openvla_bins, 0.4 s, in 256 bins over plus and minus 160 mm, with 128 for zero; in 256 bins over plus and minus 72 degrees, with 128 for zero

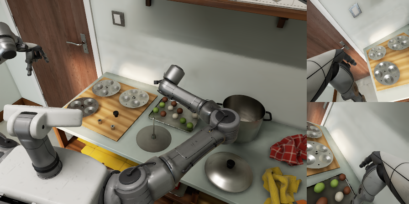R 82 -73 1289, 5 64 76, -7 -76 65, 74, tips 9 -10 133, 16 112 134, 7 47 80, -11 43 71. L -542 -168 1114, 1 77 64, -27 62 -74, 73, tips 9 10 133, 17 -112 134, 6 -47 80, -10 -43 72. Base. Camera 1768, -1 -77 -64

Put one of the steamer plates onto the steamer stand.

133 157 129 114 136 142 181 128 128 128 128 128 128 128 128 128 128 128 128 128 128 128 128 128 128 181 128 128 128 128 128 128 128 128 128 128 128 128 128 128 128
